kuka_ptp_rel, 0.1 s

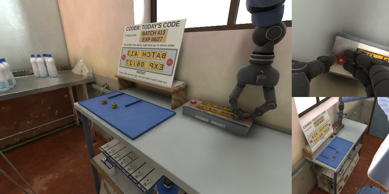R joints 108 44 -124 78 -70 16 14, 885 -469 69, 1 0 -100, -33 94 0, 13, tips 0 -20 176, 15 15 177, -15 17 177. Torso joints 638. Base. Camera 313 -606 320, 58 73 -36, 78 -63 -2

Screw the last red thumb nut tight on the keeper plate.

PTP_REL {A1 -0.54, A2 0.29, A3 1.07, A4 -0.01, A5 -0.56, A6 -0.57, A7 10.43}
GRIP(0.0)
